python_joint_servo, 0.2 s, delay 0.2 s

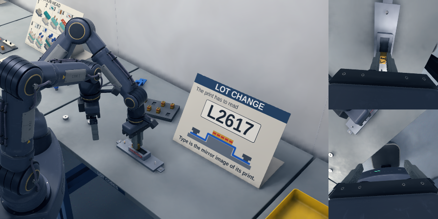R joints -55 22 -9 108 -12 65 52, 309 12 229, 0 0 -100, 0 -100 0, 110. L joints -11 46 7 99 -34 47 -14, 469 87 55, 0 0 -100, -83 -56 0, 16. Torso joints 505. Base. Camera 305 -1191 1150, 17 79 -58, 98 -21 0
right.servo_j([-0.953, 0.386, -0.157, 1.891, -0.202, 1.132, 0.911])
right.gripper.move(0.110)
left.servo_j([-0.190, 0.803, 0.122, 1.721, -0.600, 0.822, -0.237])
left.gripper.move(0.016)
torso.move(0.505)
base.move(0.000, 0.000, 0.000)

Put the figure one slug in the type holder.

left.servo_j([-0.187, 0.816, 0.116, 1.723, -0.606, 0.804, -0.234])
left.gripper.move(0.028)
